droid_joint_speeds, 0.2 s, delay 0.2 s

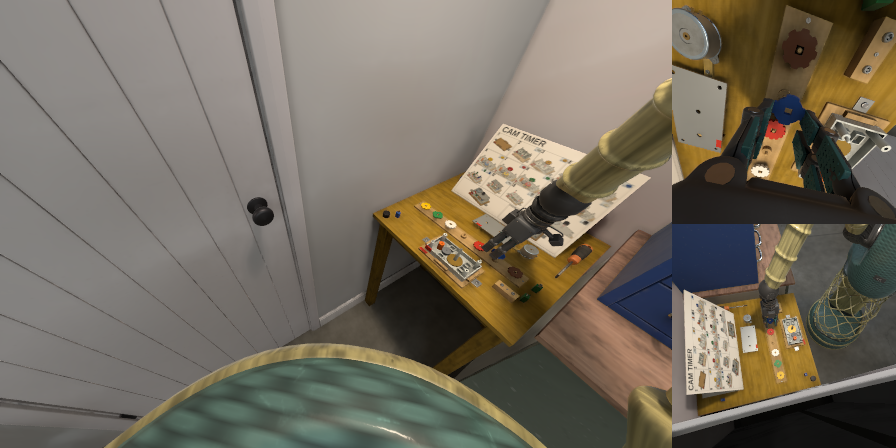R joints 144 11 -18 117 28 -24 92, 647 -405 861, 13 12 -98, -66 75 0, 37. Torso joints 564. Camera 130 13 1413, 69 12 -72, 17 -98 0

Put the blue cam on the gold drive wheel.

[0.19, -0.29, 0.20, 0.24, 0.15, 0.02, 0.17, 0.70, 0.000]
